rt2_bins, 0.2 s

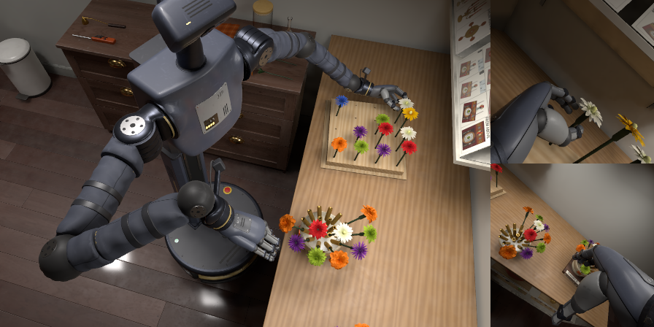R 442 -220 1240, 0 -1 -100, 87 49 0, 96, tips 15 -12 123, 21 106 124, 4 106 125, -13 107 122, -28 104 102. L 461 702 931, 93 -32 -16, -34 -94 -5, 28, tips 15 -25 124, 24 -68 125, 6 -68 125, -10 -40 66, -22 -39 60. Base. Camera 650 -461 2076, -36 40 -84, 75 66 -1

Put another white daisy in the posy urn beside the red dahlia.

0 128 128 128 128 128 128 0 128 128 128 128 128 128 128 128 128 128 128 128 128 128 128 133 126 129 128 128 128 181 128 128 128 128 128 128 128 128 128 128 128 128 128 128 128 128 128 128
